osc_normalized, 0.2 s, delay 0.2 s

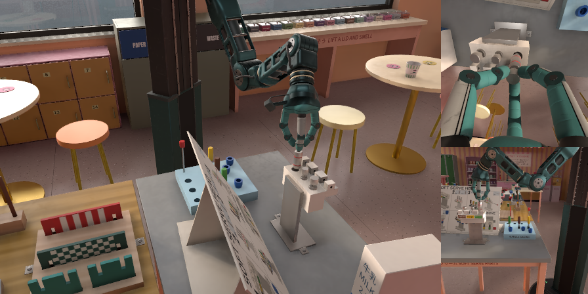R 518 -297 281, 8 -5 -100, -39 92 -8, 15, tips 0 -17 151, 12 7 152, -14 8 152. Base. Camera 750 -1090 750, -44 74 -52, 86 51 0

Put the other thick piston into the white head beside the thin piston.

[0.000, 0.000, 0.000, 0.000, 0.000, 0.000, 0.99, 0.000, 0.000, 0.000, 0.000, 0.000, 0.000, -0.006, 0.000, 0.000, 0.000, 0.000, 0.000]
